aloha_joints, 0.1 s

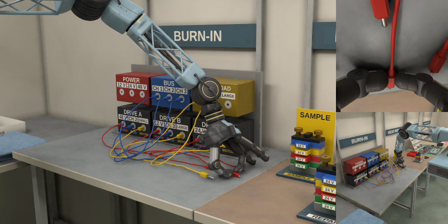R joints 5 85 -30 60 17 29 -17, 853 -378 856, 7 -38 -92, 100 -3 9, 7, tips 0 -17 157, 30 121 161, 0 13 159, -30 124 158. Torso joints 772. Camera -127 -1266 1330, 62 76 -20, 77 -63 -3
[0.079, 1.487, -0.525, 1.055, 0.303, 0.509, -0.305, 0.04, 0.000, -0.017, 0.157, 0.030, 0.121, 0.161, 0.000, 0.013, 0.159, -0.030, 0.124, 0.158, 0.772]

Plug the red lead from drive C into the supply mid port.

[0.079, 1.489, -0.525, 1.055, 0.303, 0.506, -0.303, 0.00, 0.000, -0.001, 0.147, 0.030, 0.114, 0.167, 0.000, -0.013, 0.140, -0.030, 0.116, 0.164, 0.772]
